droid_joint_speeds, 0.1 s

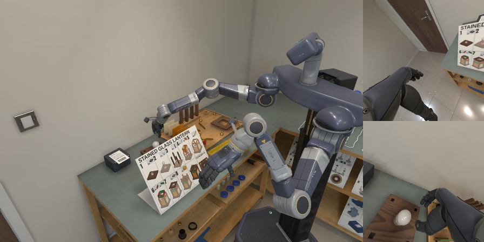R joints 34 90 -117 36 73 -70 90, 650 -482 149, 0 0 -100, 21 -98 0, 42, tips 15 19 124, 24 76 126, 6 76 125, -10 40 66, -21 39 59. L joints 28 69 -32 98 36 -116 25, 535 210 362, 0 0 -100, -100 0 0, 96, tips 15 12 123, 21 -106 124, 4 -106 125, -13 -107 122, -28 -104 102. Torso joints 578. Base. Camera 800 797 963, -21 -84 -49, -96 26 -4

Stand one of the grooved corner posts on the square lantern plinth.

[0.82, 0.36, -0.02, 0.83, 0.01, 0.25, -0.22, 0.58, 0.006, 0.027, -0.005, 0.000, 0.000, 0.000, 0.000, 0.000, 0.000, 0.000, 0.005, -0.011, -0.001, 0.000, -0.013, 0.00, 0.00, 0.00, -0.01, 0.00, 0.01, -0.01, 0.00, 0.000, 0.000, 0.000, 0.000, 0.000, 0.000, 0.000, 0.000, 0.000, 0.000, 0.000, 0.000, 0.000, 0.000, 0.000, -0.001, 0.000, 0.000, 0.00]
